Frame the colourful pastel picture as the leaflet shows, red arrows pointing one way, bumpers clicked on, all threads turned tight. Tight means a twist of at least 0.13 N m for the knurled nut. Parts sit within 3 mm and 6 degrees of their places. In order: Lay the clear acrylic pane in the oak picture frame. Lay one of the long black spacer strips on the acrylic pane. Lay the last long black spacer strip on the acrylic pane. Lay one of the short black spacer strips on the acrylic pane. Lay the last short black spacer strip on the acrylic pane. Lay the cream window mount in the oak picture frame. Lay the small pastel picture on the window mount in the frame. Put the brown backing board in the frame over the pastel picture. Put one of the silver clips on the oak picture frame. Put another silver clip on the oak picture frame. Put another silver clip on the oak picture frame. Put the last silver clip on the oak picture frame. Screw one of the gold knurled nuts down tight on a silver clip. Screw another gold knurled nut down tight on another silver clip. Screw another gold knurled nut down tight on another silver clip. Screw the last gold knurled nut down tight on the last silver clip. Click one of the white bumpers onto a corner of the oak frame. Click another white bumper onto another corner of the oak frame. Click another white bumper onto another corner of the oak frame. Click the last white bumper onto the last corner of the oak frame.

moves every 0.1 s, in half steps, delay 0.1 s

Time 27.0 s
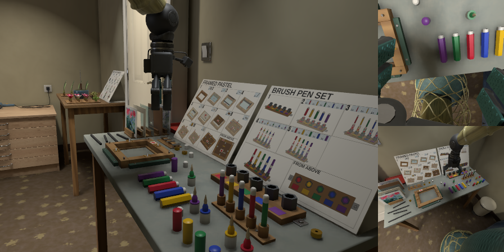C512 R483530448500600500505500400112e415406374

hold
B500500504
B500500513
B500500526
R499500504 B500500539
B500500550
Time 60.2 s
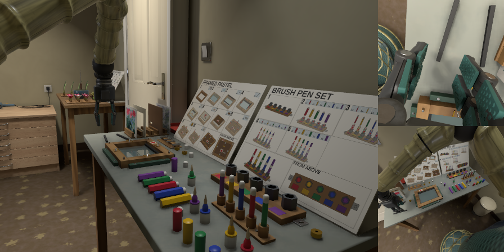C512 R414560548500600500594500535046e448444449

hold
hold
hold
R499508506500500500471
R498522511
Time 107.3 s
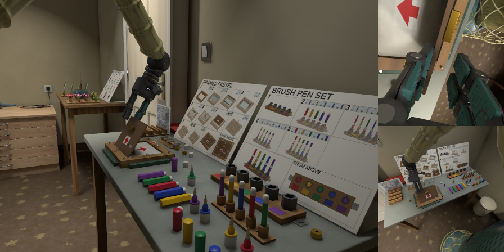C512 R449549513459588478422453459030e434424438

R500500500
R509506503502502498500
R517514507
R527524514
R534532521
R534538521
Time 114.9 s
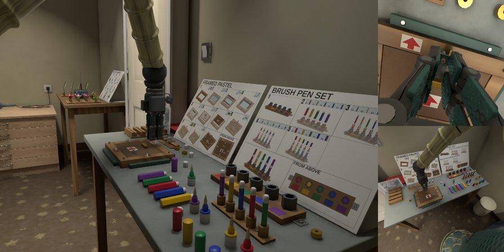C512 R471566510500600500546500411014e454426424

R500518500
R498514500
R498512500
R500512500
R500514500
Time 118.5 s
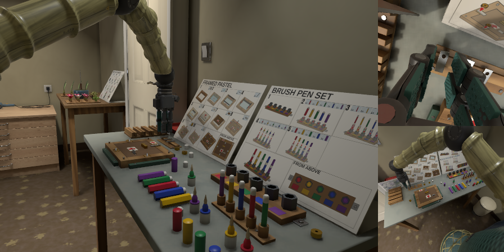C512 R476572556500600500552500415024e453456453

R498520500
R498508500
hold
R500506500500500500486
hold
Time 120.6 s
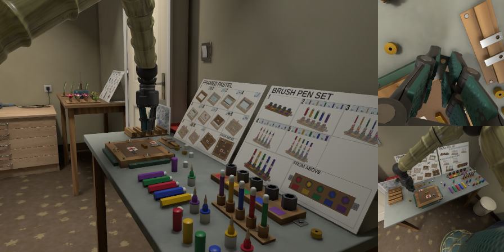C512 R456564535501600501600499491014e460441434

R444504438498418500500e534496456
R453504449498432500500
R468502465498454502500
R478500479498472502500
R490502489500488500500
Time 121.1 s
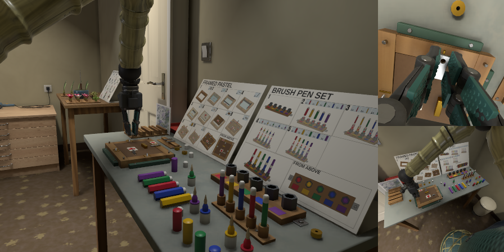C512 R445564523500600500589500545014e466440426

R498502498500496500500
hold
hold
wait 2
R500500498
R502500498
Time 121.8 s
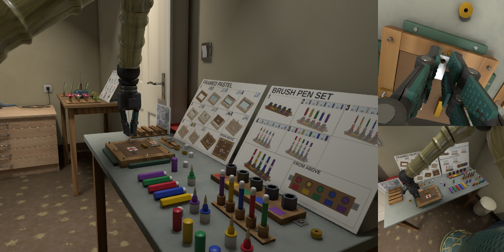C512 R445565523500600500588500547014e466440425

hold
hold
hold
R498508500
R498516500
R500520498
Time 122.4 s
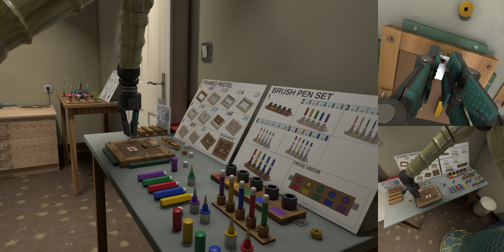C512 R445566523500600500588500547014e466441426

R500518498
R500514500
R500512502
R498512500
R498512500e507508503
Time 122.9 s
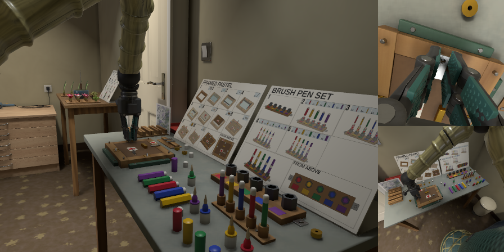C512 R445570523500600500589500547014e467442428

hold
hold
hold
R500502500500500500510
R500502500500500500508
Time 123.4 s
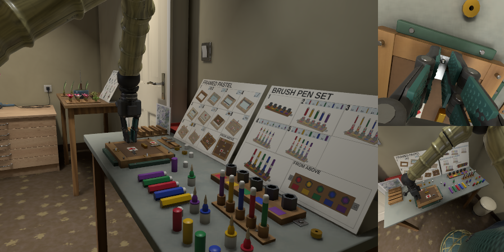C512 R445571523500600501588500547014e467443428

hold
hold
R500496500
R500482500
R502466502500506500500
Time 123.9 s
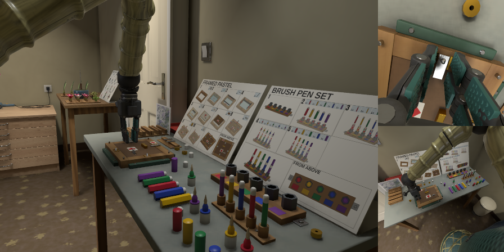C512 R445571523500600500588500547022e467442427

R524458510500528500500
R552460520500554500518
R578478532500580500500e487494508
R595498540500598500500e486506525
R602506543500606500500e481512535
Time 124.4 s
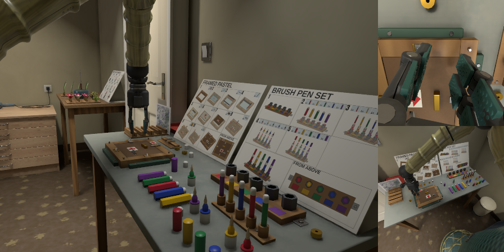C512 R458563528500600501600500500040e464439428

R600504543500606500500e480514540
R589502537500596498500e480518540
R578502532500582498500
R554504524500558498500
R532502513502534498500
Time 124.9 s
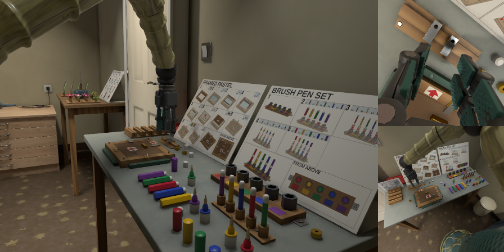C512 R483564538500600500562500422040e460444438

R513500506502516498500
hold
R500500500
hold
R500502498500500500484
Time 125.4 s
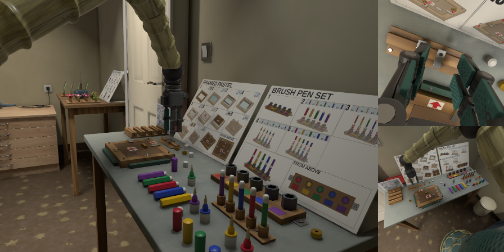C512 R486564539501600500553500415040e459445439

R496510499
R493522497500504500500
R491538497500506500500
R489548498500506500500
R493544497
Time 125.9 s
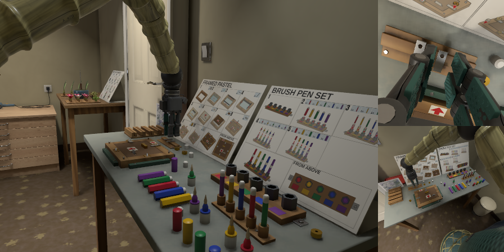C512 R484572538500600500550500413024e459447441

R498530498
R500514498
hold
hold
R500506500500500500490
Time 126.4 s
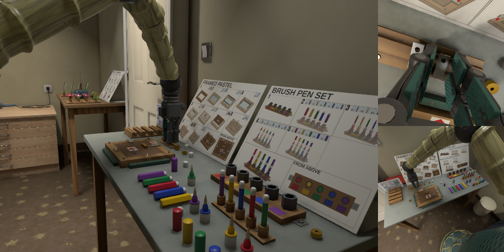C512 R484575538501600500550500413024e459449443

R500506500500500500490
R500506500500500500491
Re508504497
hold
R500504500500500500495
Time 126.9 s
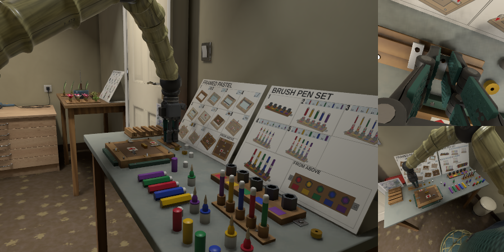C512 R484575538501600501549500413014e460449442

hold
hold
R500488500
R498468498500498500500
R490444489500482500500
R480436479500462500500
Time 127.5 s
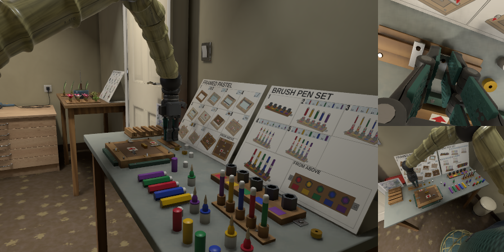C512 R484571538501600500552500414014e459445439

R466458465498432502500e524474450
R456486454498408500500e540488443
R451500449498396500500
R449500445498392502500
R447500446500394502500e546504444
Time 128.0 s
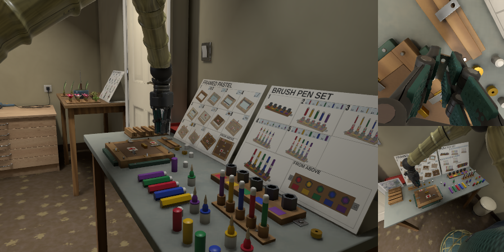C512 R473564527501600500597499476014e467440424

R449502445500394500500e546510446
R449502447498392500500e545516450
R447502448498392502500e543518453
R447502448498394502500e540520455
R449502445500394500500e538522456
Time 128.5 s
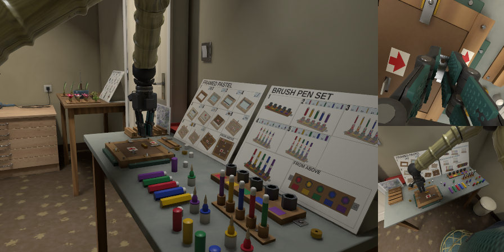C512 R458564512500600501570499571014e479443410

R449502445500394500500e536524460
R449502447498394502500e533524464
R452504451498400500500e528524469
R457502456498410500500e524524474
R468500467498434500500
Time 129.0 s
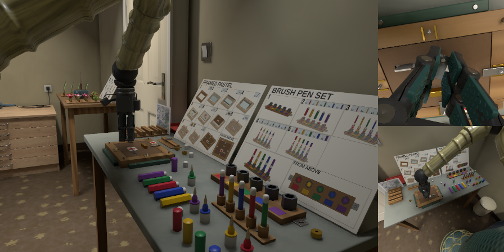C512 R444565498501600501479499598014e487449400

R481502481500460502500
R491502491500482502500
hold
hold
hold
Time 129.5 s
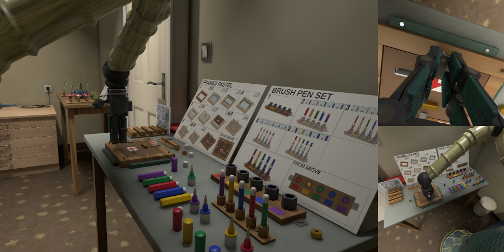C512 R440565494500600501454499589014e488451399

R500508500
R500516500
R500520500
R500518500
R500514500
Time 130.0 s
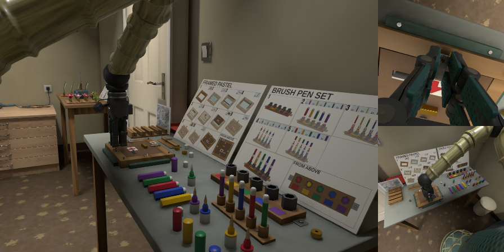C512 R440569494500600501454499589014e488452400

R498512500
R498512500e503510508
R500512500e505510505
Re501506504
hold
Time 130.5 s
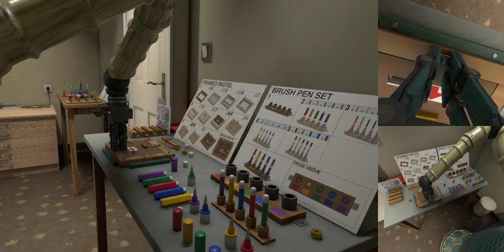C512 R441572494500600500454499589014e489454401

R498502500
hold
R500502500500500500510
R500502500500500500508
hold
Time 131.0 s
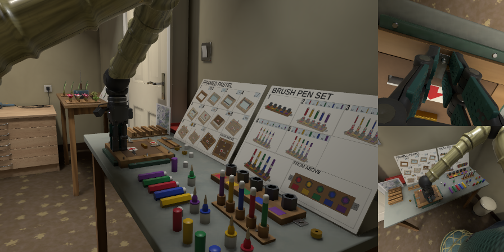C512 R440572494500600500454500589022e489453402

hold
R498498500
R498484500
R503470506
R519458527
R537458553500500500518e498504511
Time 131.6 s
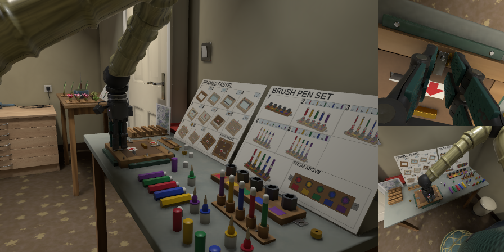C512 R441567495500600501454499589022e488451401

R553476577e499520531
R563496591e499532547
R568504599e497538555
R570504596500500498500e495540557
R570504596e491540560
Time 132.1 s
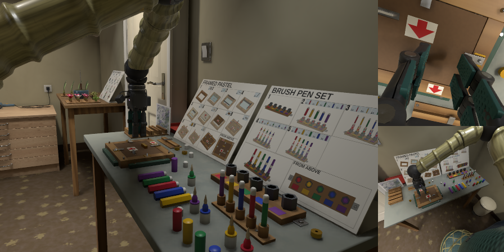C512 R458563518499600500454500589040e488460413

R566504597e488542563
R561504594e486542563
R558504584e483538557
R544504562e484528543
R526504538e490518526
